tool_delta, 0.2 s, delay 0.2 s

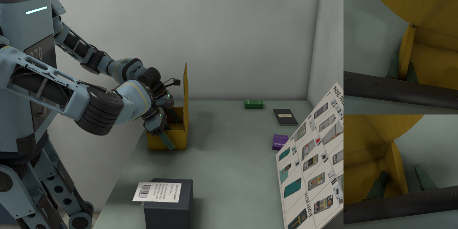R -33 542 980, 50 86 -4, -10 1 -100, 58. L -11 554 1198, 49 87 -5, -9 0 -100, 9. Base. Camera 577, -3 41 91, 100 6 0

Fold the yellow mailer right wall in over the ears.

R497502507499500500450 L497499508500502500499 B500500500
